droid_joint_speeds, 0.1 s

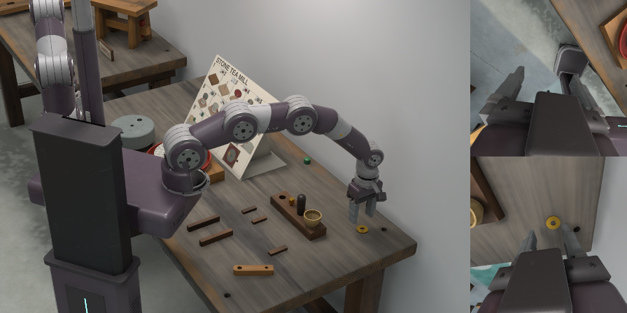R joints 55 66 12 54 1 48 -108, 365 -624 62, 0 1 -100, 79 -61 0, 54. L joints 35 1 25 118 0 36 -36, 300 353 245, 0 0 -100, -1 -100 0, 94. Torso joints 757. Base. Camera -1357 -890 1395, 78 31 -55, 37 -93 0

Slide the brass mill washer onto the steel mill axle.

[0.02, 0.24, -0.04, -0.18, 0.00, -0.02, -0.02, 0.43, 0.01, 0.00, 0.00, 0.00, 0.00, 0.00, -0.01, 0.00, -0.001, 0.000, 0.000, 0.00]
